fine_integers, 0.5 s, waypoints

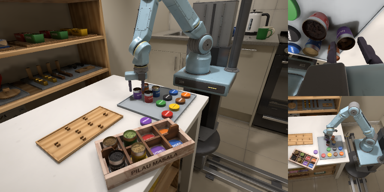R 479 -140 61, 0 0 -100, 63 -77 0, 50. Base. Camera 1078 299 400, -72 -52 -46, -56 82 -3
47899,-14007,6057,-29580,-10576,-77,4960,0,0,0

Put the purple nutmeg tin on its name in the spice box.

47989,-14128,5435,-29656,-10603,-69,960,2,-1,-1
